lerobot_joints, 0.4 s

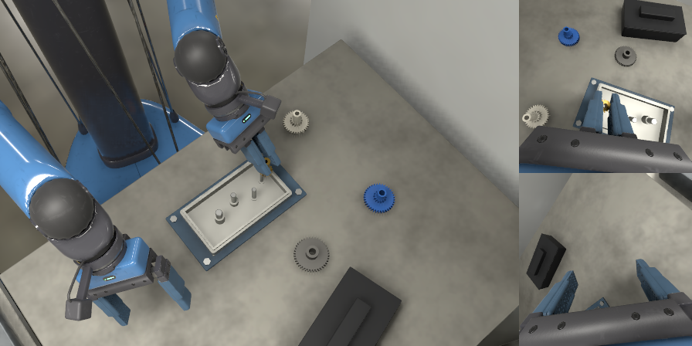R joints -22 5 101 0 -73 -139, 548 -27 124, 50 21 -84, -23 -91 -36, 94. L joints -13 -25 124 -23 -70 -140, 392 227 103, 53 25 -81, 42 -91 -1, 14. Torso joints 814. Base. Camera 762 52 981, -37 16 -91, 40 92 0
{"right_j1.pos": -21.8, "right_j2.pos": 5.0, "right_j3.pos": 101.0, "right_j4.pos": 0.3, "right_j5.pos": -73.1, "right_j6.pos": -139.3, "right_grip.pos": 100, "left_j1.pos": -12.9, "left_j2.pos": -25.1, "left_j3.pos": 123.5, "left_j4.pos": -22.6, "left_j5.pos": -70.3, "left_j6.pos": -140.1, "left_grip.pos": 15, "t1.pos": 813.8, "forward.pos": 0.0, "left.pos": 0.0, "turn_left.pos": 0.0}

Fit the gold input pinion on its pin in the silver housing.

{"right_j1.pos": -21.8, "right_j2.pos": 4.9, "right_j3.pos": 101.1, "right_j4.pos": 0.3, "right_j5.pos": -73.1, "right_j6.pos": -139.2, "right_grip.pos": 100, "left_j1.pos": -14.3, "left_j2.pos": -25.9, "left_j3.pos": 122.9, "left_j4.pos": -23.0, "left_j5.pos": -69.4, "left_j6.pos": -138.6, "left_grip.pos": 0, "t1.pos": 813.8, "forward.pos": 0.0, "left.pos": 0.1, "turn_left.pos": 0.0}
